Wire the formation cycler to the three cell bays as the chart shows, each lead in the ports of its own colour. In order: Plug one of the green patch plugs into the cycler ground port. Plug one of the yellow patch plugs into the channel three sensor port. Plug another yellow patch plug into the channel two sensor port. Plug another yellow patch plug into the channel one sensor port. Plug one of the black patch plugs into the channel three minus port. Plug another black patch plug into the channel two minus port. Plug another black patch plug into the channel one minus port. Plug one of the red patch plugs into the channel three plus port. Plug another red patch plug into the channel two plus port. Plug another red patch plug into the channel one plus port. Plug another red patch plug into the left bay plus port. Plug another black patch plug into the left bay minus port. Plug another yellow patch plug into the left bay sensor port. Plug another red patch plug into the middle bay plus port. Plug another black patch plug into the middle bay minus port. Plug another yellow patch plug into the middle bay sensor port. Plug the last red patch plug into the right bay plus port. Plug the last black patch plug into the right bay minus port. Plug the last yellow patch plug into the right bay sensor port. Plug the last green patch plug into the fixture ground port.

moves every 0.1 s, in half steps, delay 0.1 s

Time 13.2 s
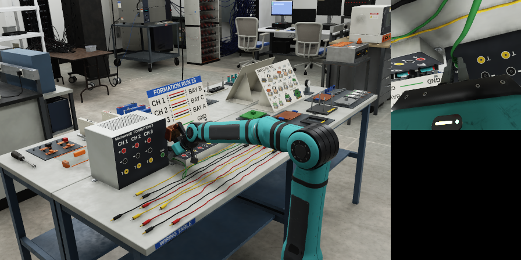C521 R465679652444567550433500426010

R491498508
R490498507
R490498507
R491498508
R491496508
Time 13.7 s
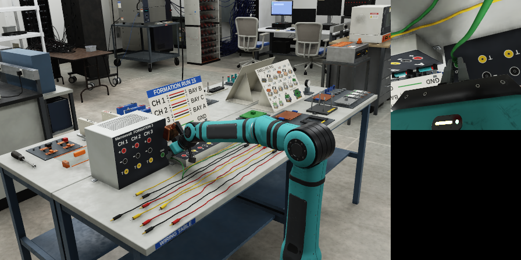C521 R462679654445567550433500426010

R491496508
R491496505
R491498505
R491498508
R491498508
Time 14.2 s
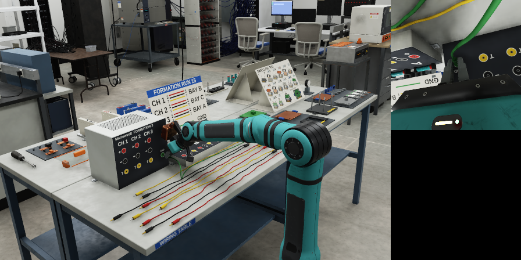C521 R460679656445567550433500426010

R488498508
R488498508
R487498509
R488498508
R487498509
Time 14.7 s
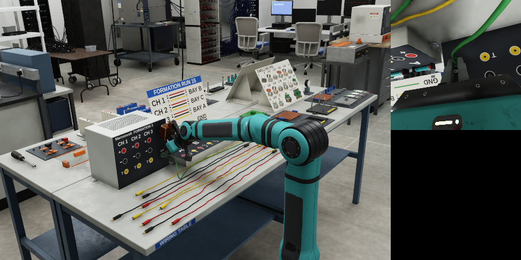C521 R458679658445567549433500426010

R487498509501500501500
hold
R494498503
R499498499
R502498496
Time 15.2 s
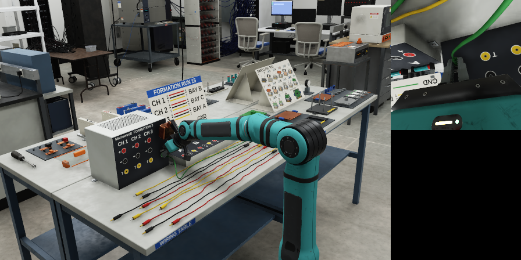C521 R458679658446568549433500426010

R503498494
hold
hold
R501496499500500500500
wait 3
R502496496500500500510
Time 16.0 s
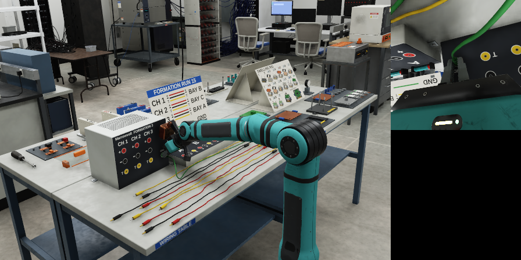C521 R458679658445567550433500426010

hold
hold
R501498499
hold
R507492493
R513484485
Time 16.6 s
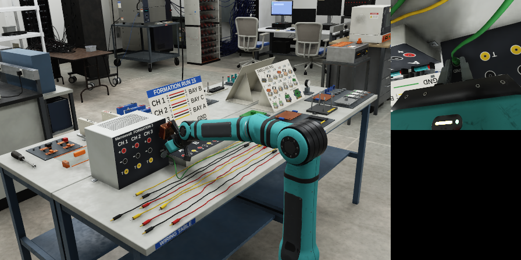C521 R458679658445567550433500426020

R526468457500498500500
R534454431500494500500
R537450407500478500500
R533458396500458500500
R521470394500438500500
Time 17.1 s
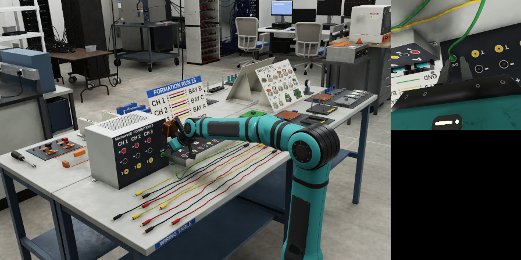C521 R463672647443567548436500423020

R513478395500426500500
R508486397500420500500
R507490395498420501500
R505496395498418501500
R504500396498418500500
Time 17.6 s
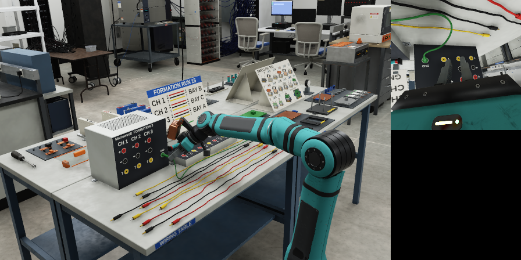C521 R467668624427567512484501401020

R503508398498418500500
R502512402498418502500
R501520404498418502500
R501524409497418501500
R501532415496420498500
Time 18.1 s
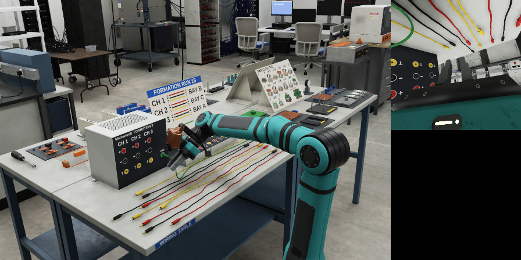C521 R467670601433567467545501411020

R501540423497422498500
R500554433498438499500
R500564446497460500500
R501558464497480500500
R502538482
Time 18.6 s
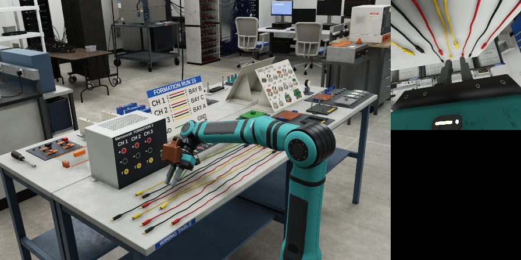C521 R467681585459567438584501445020

R501518494500498500500
hold
hold
hold
R495500491
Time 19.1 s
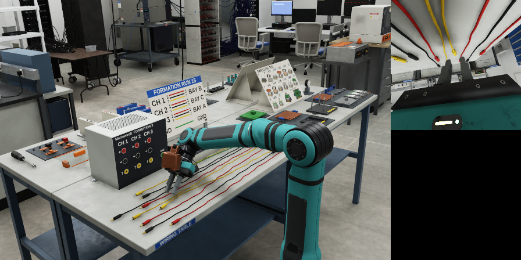C521 R467686583461567436585500448020

R489504481
R479514466
R474524457
R476534461
R482538471
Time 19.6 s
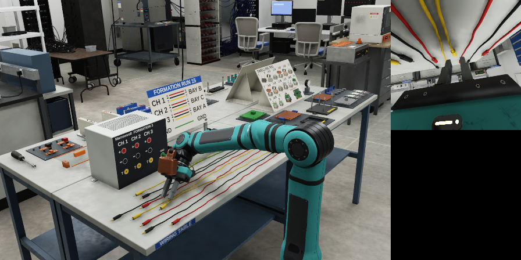C521 R463689577461567436585500448020

R491532485
R496520493
hold
R502502499500500500480
hold
